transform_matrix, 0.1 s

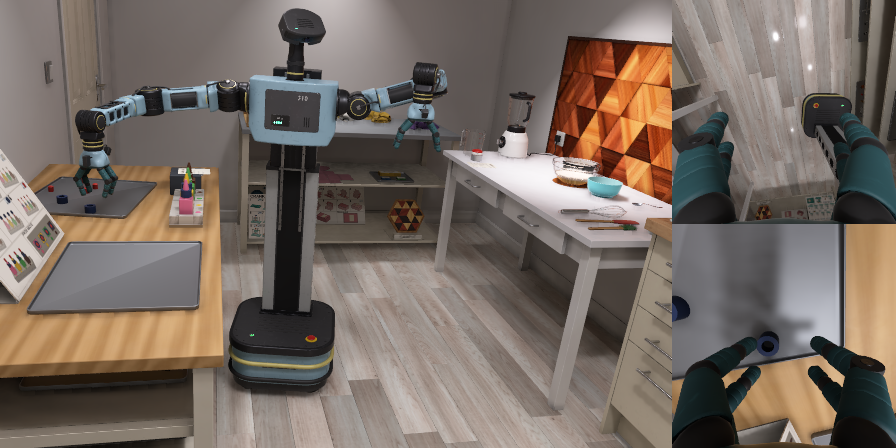R 448 -583 916, 0 2 -100, 14 99 2, 55, tips 18 -36 131, 19 35 131, -19 35 131, -19 -35 131. L 389 418 1124, 0 0 -100, 0 -100 0, 112, tips 19 66 131, 19 -66 131, -19 -66 131, -19 66 131. Base. Camera 2204 143 1482, -94 2 -33, 0 100 7
right matrix: -0.990 0.142 -0.004 0.448 0.142 0.990 0.016 -0.583 0.007 0.016 -1.000 0.916; gripper: 0.055; thumb: 0.018 -0.036 0.131; index: 0.019 0.035 0.131; middle: -0.019 0.035 0.131; ring: -0.019 -0.035 0.131
left matrix: 1.000 0.001 -0.001 0.389 0.001 -1.000 0.000 0.418 -0.001 0.000 -1.000 1.124; gripper: 0.112; thumb: 0.019 0.066 0.131; index: 0.019 -0.066 0.131; middle: -0.019 -0.066 0.131; ring: -0.019 0.066 0.131
base: 0.000 0.000 0.000

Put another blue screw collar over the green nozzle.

right matrix: -1.000 0.006 -0.002 0.450 0.006 1.000 0.000 -0.606 0.002 0.000 -1.000 0.898; index: 0.019 0.036 0.131
left matrix: 1.000 0.001 -0.001 0.388 0.001 -1.000 0.000 0.418 -0.001 0.000 -1.000 1.124
